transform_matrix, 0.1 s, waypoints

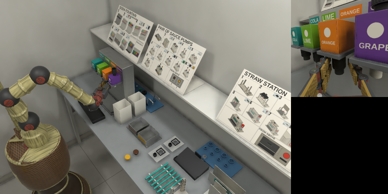R 659 36 231, 81 59 -3, 59 -81 1, 44. Base. Camera -65 -1351 1398, 47 60 -65, 78 -63 -2
matrix: 0.020 0.591 0.807 0.659 0.024 -0.807 0.590 0.036 1.000 0.007 -0.030 0.231; gripper: 0.044
base: 0.000 0.000 0.000

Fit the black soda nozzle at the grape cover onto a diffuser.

matrix: 0.013 0.493 0.870 0.598 0.012 -0.870 0.493 0.008 1.000 0.004 -0.017 0.241
